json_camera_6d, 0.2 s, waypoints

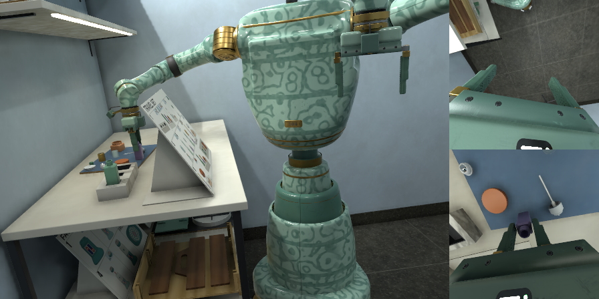R -333 -11 1302, 12 95 28, 1 -28 96, 34. L 309 -127 723, 11 95 28, 91 1 -42, 110. Base. Camera 369, -11 -95 -28
{"right": {"position": [-0.333, -0.011, 1.302], "rotation": [-0.993, 0.112, 0.048, 0.015, -0.282, 0.959], "gripper": 0.034}, "left": {"position": [0.309, -0.127, 0.723], "rotation": [0.401, -0.300, 0.866, 0.909, 0.012, -0.417], "gripper": 0.110}, "base": [0.000, 0.000, 0.000]}

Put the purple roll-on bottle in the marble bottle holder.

{"right": {"position": [-0.331, -0.005, 1.305], "rotation": [-0.993, 0.111, 0.049, 0.016, -0.282, 0.959], "gripper": 0.034}, "left": {"position": [0.309, -0.127, 0.723], "rotation": [0.401, -0.299, 0.866, 0.909, 0.012, -0.417], "gripper": 0.110}, "base": [0.000, 0.000, 0.000]}
